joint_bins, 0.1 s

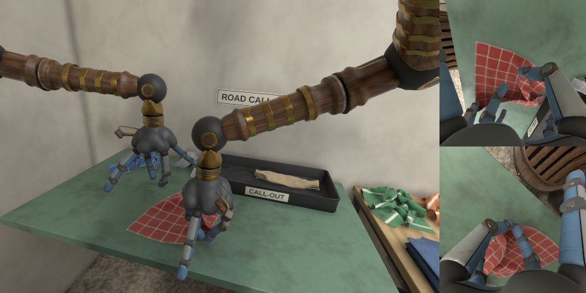R joints 31 75 -130 123 53 -68 20, 398 -64 50, -1 0 -100, 9 100 0, 0, tips 0 -8 179, 128 0 172, -1 10 181, -116 0 177. L joints 51 66 -111 120 59 -85 -49, 510 143 121, 0 0 -100, 56 83 0, 35, tips 0 28 179, 146 0 157, 0 -27 179, -146 0 158. Torso joints 478. Base. Camera -42 -196 485, 90 22 -36, 26 -96 6

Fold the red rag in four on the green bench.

128 128 128 128 128 128 128 0 128 128 128 128 128 128 128 128 128 128 128 128 134 124 125 133 124 127 141 46 128 128 128 128 128 128 128 128 128 128 128 128 128 128 128 128
